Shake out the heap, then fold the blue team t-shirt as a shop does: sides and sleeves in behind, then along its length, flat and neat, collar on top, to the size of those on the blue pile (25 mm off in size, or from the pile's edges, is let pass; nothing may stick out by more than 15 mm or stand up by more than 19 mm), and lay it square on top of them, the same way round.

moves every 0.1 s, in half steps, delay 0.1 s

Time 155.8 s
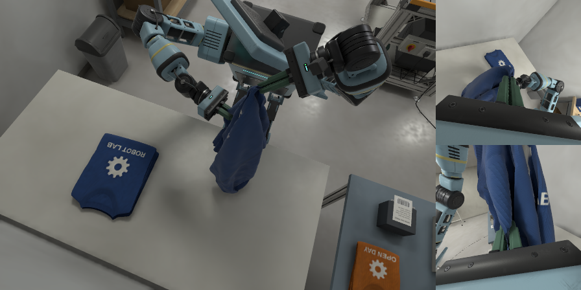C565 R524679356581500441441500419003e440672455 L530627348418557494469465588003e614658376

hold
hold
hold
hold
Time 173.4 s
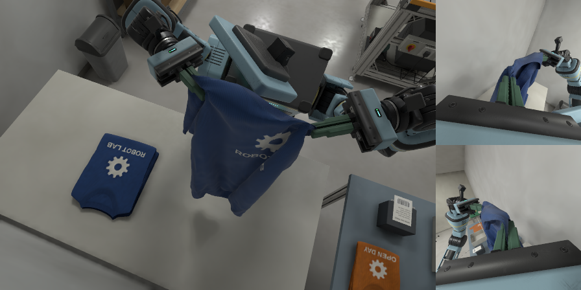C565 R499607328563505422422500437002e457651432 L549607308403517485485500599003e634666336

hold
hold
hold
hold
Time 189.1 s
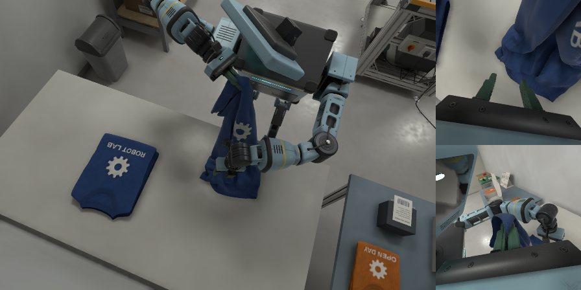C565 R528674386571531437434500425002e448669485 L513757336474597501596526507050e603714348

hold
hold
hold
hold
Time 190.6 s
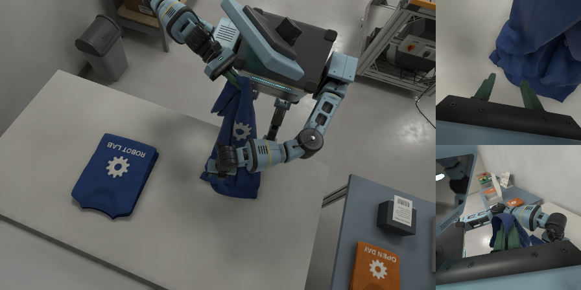C565 R528674386571531437434500425002e448668485 L508768336487599501599513493053e592716353

L477548503498516484500
L482538502498514486500
L492520503
hold
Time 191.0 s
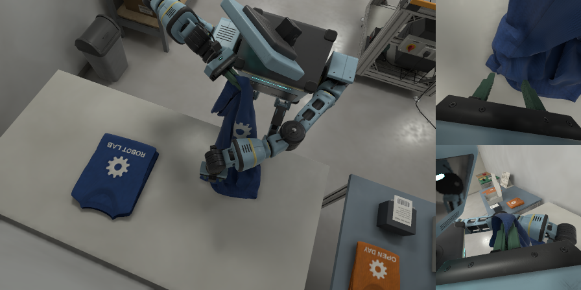C565 R528674386571531437434500425002e448668485 L504777337499600500598501482057e578720363

hold
L500500498500500500500
hold
hold
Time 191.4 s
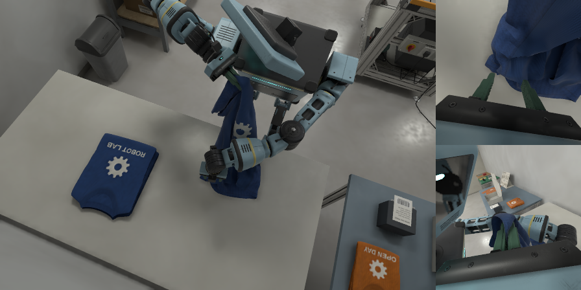C565 R528674386571531437434500425002e448669485 L504777337499600500598501482057e577720363

hold
hold
hold
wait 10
L498506500488502503500
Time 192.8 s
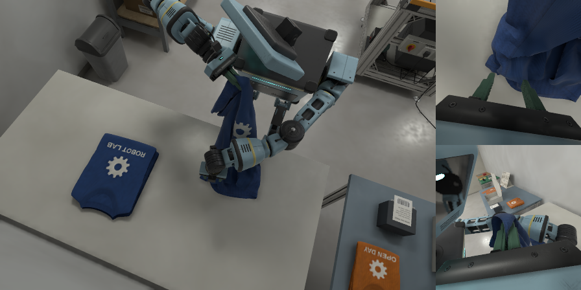C565 R528674386571531437434500425002e448669485 L504777337499600500598501482057e577720363

L498512502473502505500
L498514504469500506500
L498514504471500507503
L498512504471502507500
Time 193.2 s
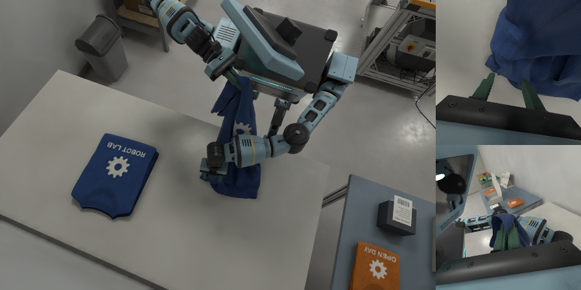C565 R528674386571531437434500425002e448669485 L504779337495598482598501481057e582720360

L498512504471502505500
L498506502481502504500
hold
L500500498500500500500
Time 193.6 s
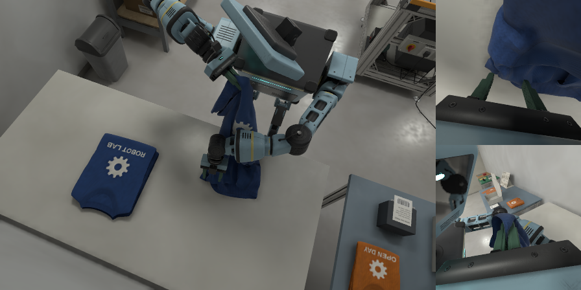C565 R528674386571531437434500425002e448669485 L503781338492594466598501480060e584719358

hold
hold
hold
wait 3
L500510500
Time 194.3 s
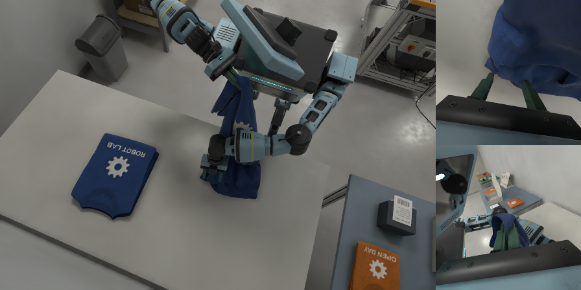C565 R528674386571531437434500425002e448669485 L503781338492594467598501480060e584719358

L500522500
L498528500
L498526500
L500516500500500500497
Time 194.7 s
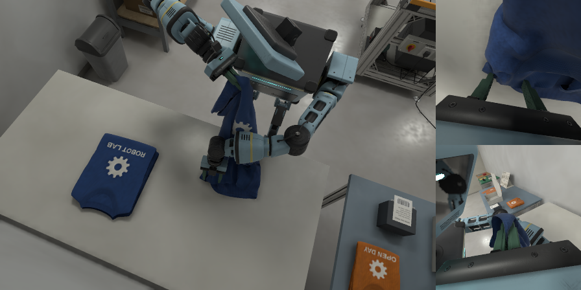C565 R528674386571531437434500425002e448669485 L503786338492594467598501480060e583721359

hold
hold
hold
hold
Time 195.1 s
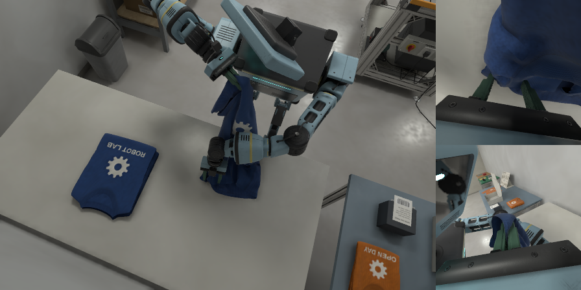C565 R528674386571531437434500425002e448668485 L503787337492594467598501480057e583722359

hold
L500502500500500500503
hold
hold
hold
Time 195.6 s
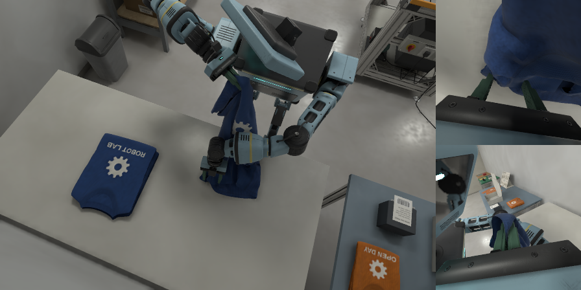C565 R528674386571531437434500425002e448669485 L503787338492594466598501480060e583722359

hold
hold
hold
hold
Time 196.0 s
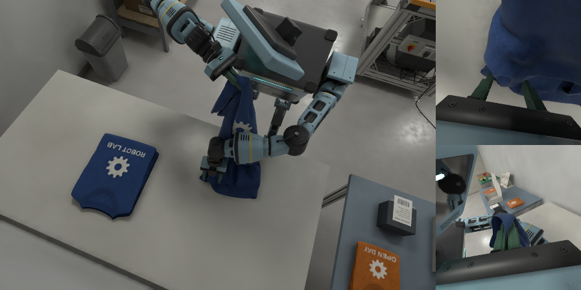C565 R528674386571531437434500425002e448669485 L503787338492594466598501480060e583722359

L500502500500500500490
hold
L500502500500500500497
hold
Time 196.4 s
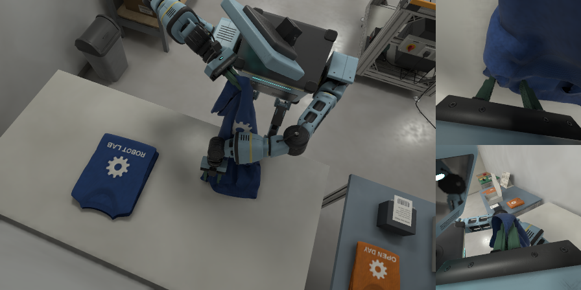C565 R528674386571531437434500425002e448669485 L503787337492594466598501480049e583722359

hold
hold
L500502500500500500490
hold
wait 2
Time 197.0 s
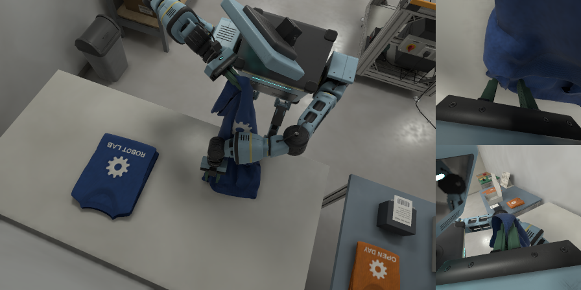C565 R528674386571531437434500425002e448669485 L503787337492594466598501480039e583722359

L500502502500500502490
hold
hold
hold
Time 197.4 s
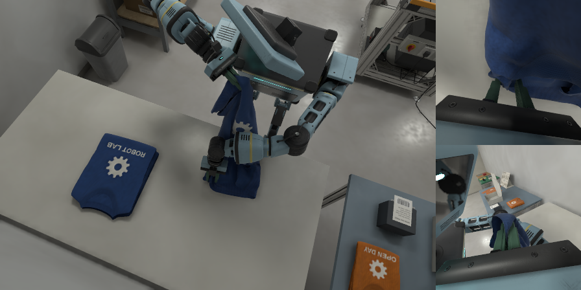C565 R528674386571531437434500425002e448669485 L503787338492594466598501480029e583722359

L500502500502500500490
hold
hold
L500502500
L500502500500500500491
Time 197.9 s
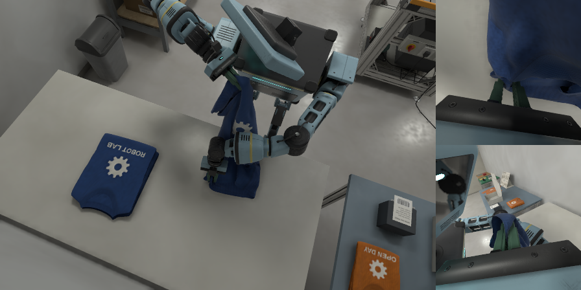C565 R528674386571531437434500425002e448669485 L503787338492594467598502480019e583722359

hold
hold
L500502500
L500502500500500500495
L500502500500500500495
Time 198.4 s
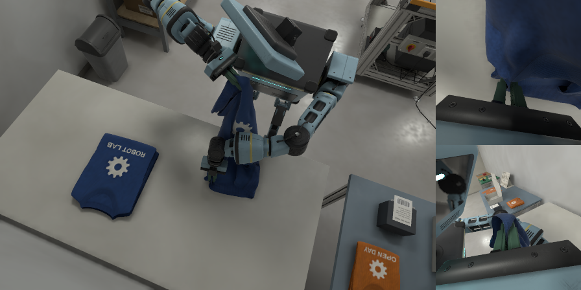C565 R528674386571531437434500425002e448669485 L503787338492594467598502480010e583722359

L500504500
hold
hold
L500502500500500500490
hold
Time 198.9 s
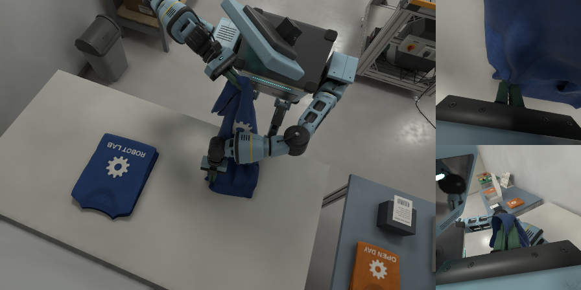C565 R528674386571531437434500425002e448669485 L503787338492594467598502480004e583722359

hold
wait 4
L506482497
L511460495
L513448494
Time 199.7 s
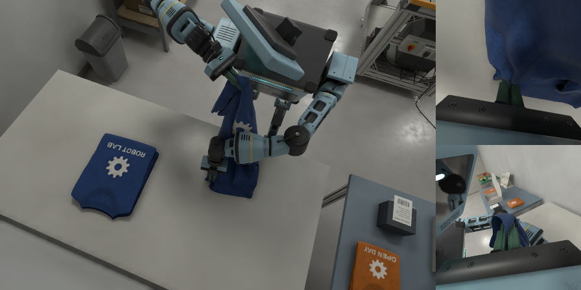C565 R528674386571531437434500425002e448669485 L504786338492594467598502480003e584721358

L511448493
L511448493
L511452495
L506470497
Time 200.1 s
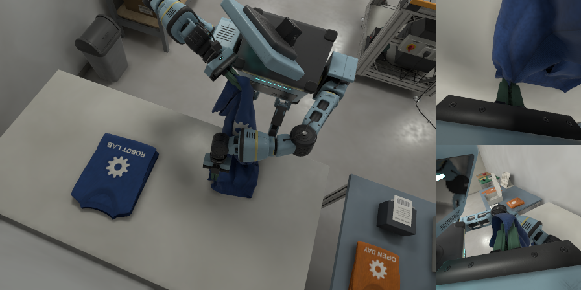C565 R528674386571531437434500425002e448669485 L506775336492594467598502480003e587715356

hold
L500500500
hold
hold
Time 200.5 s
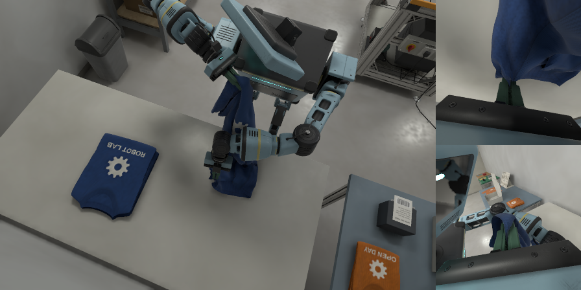C565 R528674386571531437434500425002e448669485 L507771336492594467598502480003e588713355

hold
hold
hold
hold
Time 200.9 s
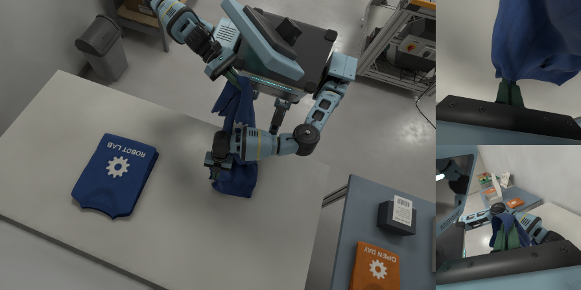C565 R528674386571531437434500425002e448669485 L507771336492594467598502480003e588713355

R486498498 L525476495503492506500
R472496497 L549454492506484515500
R466496494502502502500 L560442489508480519500
R466498494 L560444489508480517500
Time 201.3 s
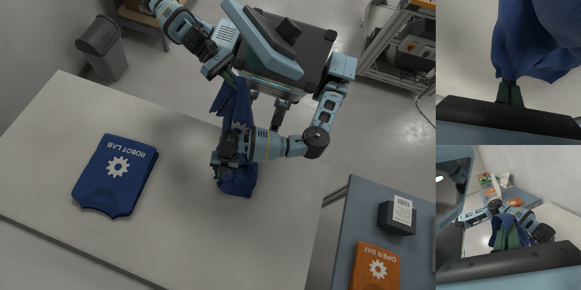C565 R524674385571531437434500425002e447670485 L514764335487594468599509488003e595710351

R466496494 L558444489508480517500
R465496494 L558444489508480517500
R466496494502502500500 L558444489510480517500
R466498496 L558444489510480517500
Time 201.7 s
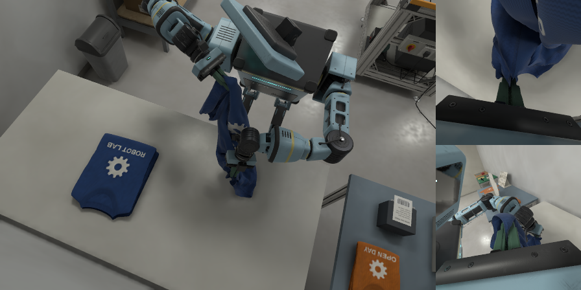C565 R517673384570532437433500426002e446673486 L526752333479593471597523503003e612706345

R468496496500502502500 L558444489508480517500
R466496494500502502500 L558444489508480517500
R466496494502502502500e498506500 L558444489508480517500e575482499
R466498494 L556446489508480517500
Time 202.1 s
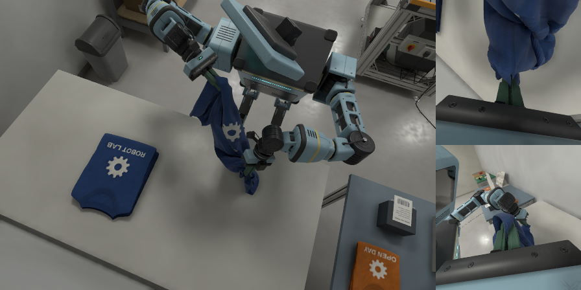C565 R510672383569533436432500427002e444675487 L539740331471592473592535519003e629703343

R470498494 L551448492512478516500
R472502495502502502500 L547454494518478514500
R475504493 L545456495521478513500
R475504493 L547458496521476513500
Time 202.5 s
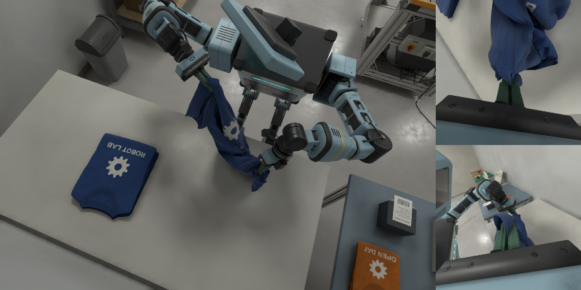C565 R503673381568535436431500427002e444677487 L550729329464591478583542537003e643701344

R475504493502502500500 L545458495519476512500
R474504495 L545458495519478512500
R476502495502502502500 L545456495521478513500
R477504493 L545456493521476511500
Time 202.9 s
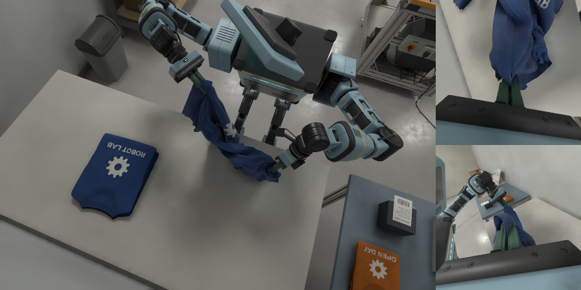C565 R498673380567536435431500428002e443678487 L560720328459590484571543556003e652700346

R475504493 L545456493521476511500
R473504493502500502500 L545456495521478513500
R475504493502502502500 L545456495519478512500
R477502493 L545456495519476512500e538492517
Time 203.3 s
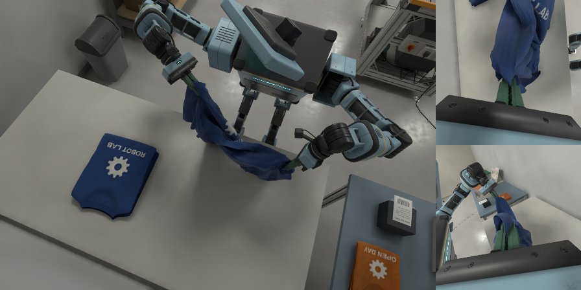C565 R492674378566538435430500428002e442679486 L570710327453588490556538574003e661699348

R476504495502502500500 L545456493521476513500e540492519
R474504495502502502500 L545454493521478513500
R475504493 L545454493521478513500
R475502493502500502500 L543456493519476512500
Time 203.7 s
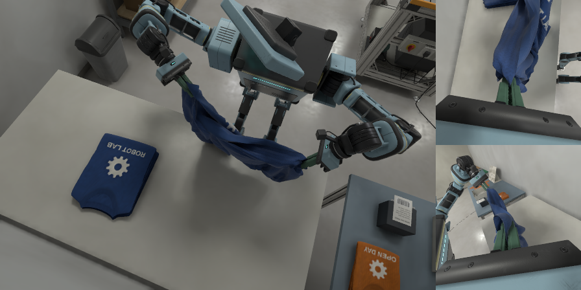C565 R487675377565539435429500429002e442679485 L580701326446584494539531587003e668697352

R475504493 L545456493519476512500
R477504493502502502500 L545456495519478512500
R474504495 L545456493521478513500
R474504495 L545454493521476513500
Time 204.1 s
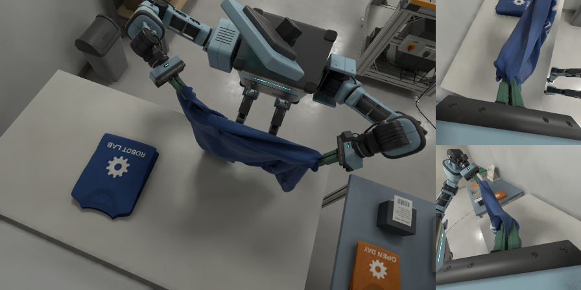C565 R482676376564541435429500430002e442680484 L589691325439579496521521596003e674697355

R475504493502502500500 L545454493519476512500
R475502493502502502500 L543454493519476512500
R474502495502502502500 L545454491521476513500
R474504495 L543458493519480512500
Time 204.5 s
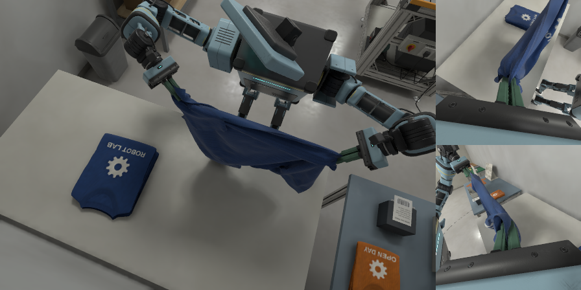C565 R476677374563542435428500431002e441680483 L600680323432573496500505600003e680695359

R482504496 L527474495511486507500
L510490497
hold
hold
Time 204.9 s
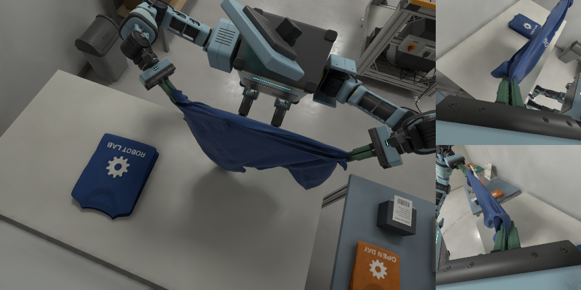C565 R474677373563542435428500431002e441680482 L603677323429571495494500600003e681695360

hold
hold
hold
hold
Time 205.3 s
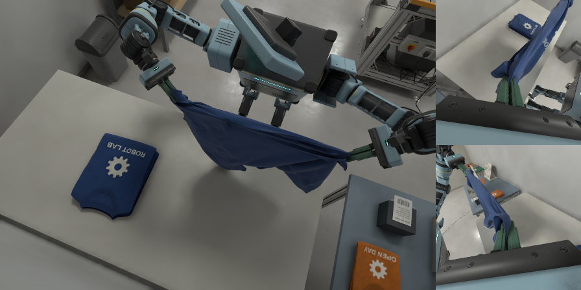C565 R474677373563542435428500431002e441680482 L603677323429571495494500600003e681695360

hold
hold
hold
hold
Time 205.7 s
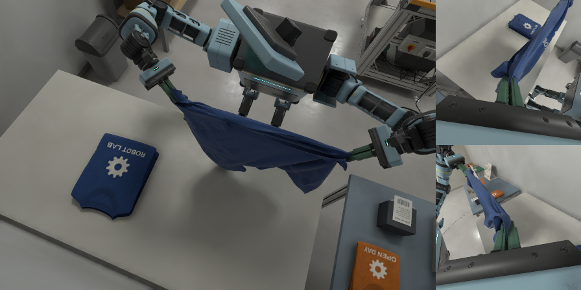C565 R474677373563542435428500431002e441680482 L603677323429571495494500600003e681695360

hold
hold
hold
hold
hold
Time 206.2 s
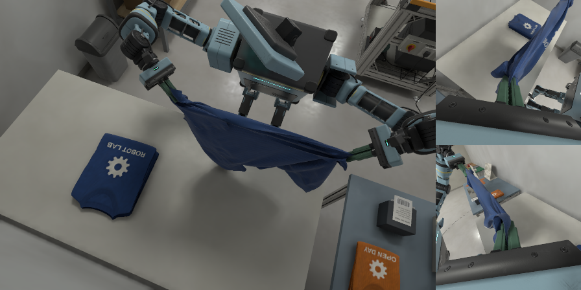C565 R474677373563542435428500431002e441680482 L603677323429571495494500600003e681695360

hold
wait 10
R493480489498506500500 L496482485500496504500
R489460476496510498500 L489462474499490510500e486480496
R486452470496512498500 L488454470499488512500
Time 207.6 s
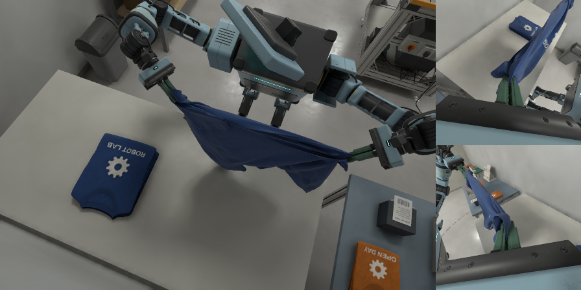C565 R473674372562540433426500432002e442679482 L602674321428569494492500600003e680694360

R484456466494514497500 L486456466497486512500
R481472455494518497500 L482472453497486512500
R475490443494520497500 L477490441495484511500
R472500436494522497500 L476502433495482511500
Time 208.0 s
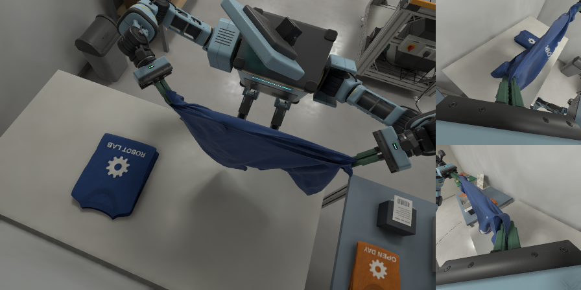C565 R471667363556537425420500440002e444673477 L599667313423563486482500598003e676690358

R470500434492522497500 L476502433494482513500
R472498436492522499500 L476500435494482513500
R471498438492522499500 L476500435495482511500
R471500438494522497500 L476500435495482511500
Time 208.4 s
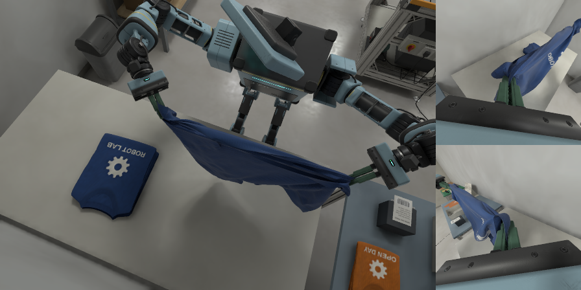C565 R465667349545532416412499452002e446670470 L593667299421555475470501595003e672691355

R469500438494522497500 L476500433495482511500
R469500438494522499500 L476500433495482511500e479498491
R469500438492522499500 L478502435495480511500
R471500438492524497500 L478500435495480511500
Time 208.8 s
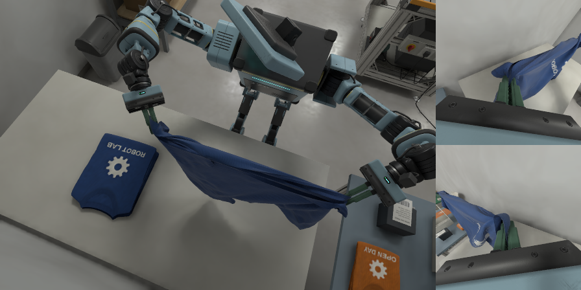C565 R460667335533527410406499466002e448667462 L588667286420548463459501591003e666691353

R471498438492524497500 L478502435495482511500
R469498438492522499500 L478502433493482511500
R471498442494520499500 L480500437493482511500
R480500465496514500500 L487500460497488508500
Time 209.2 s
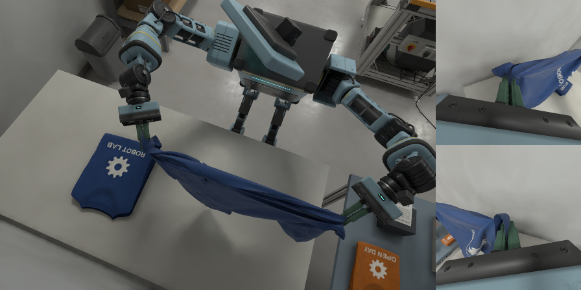C565 R455667322520522404402499480002e452666452 L583667272422540452448500585003e660692350

R491500489498508500500
hold
hold
B501500500
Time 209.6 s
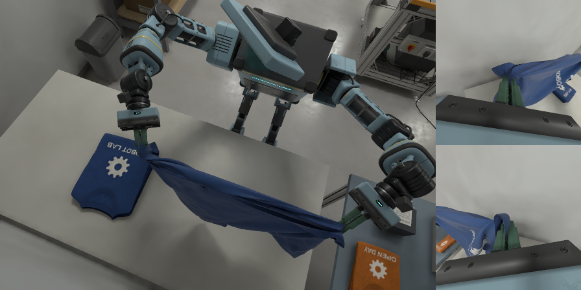C565 R454667319515521403401500484002e454665448 L582667269423538449445499584003e657692349

B509500500
B523500500
R493502495 B538500500
L498508486 B548500499
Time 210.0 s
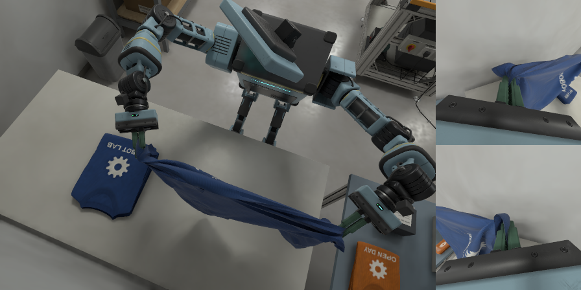C565 R452666314515520403401499484002e453665444 L580666265423537449445500583003e656692345

B549500499
B541500500
B526500500
hold
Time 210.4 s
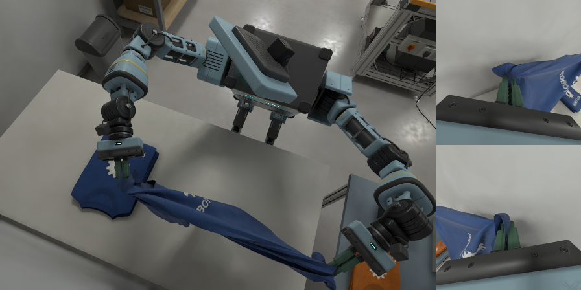C565 R443668294515521404401500484002e445665426 L571668244423538450445499584003e648692327

hold
hold
hold
hold
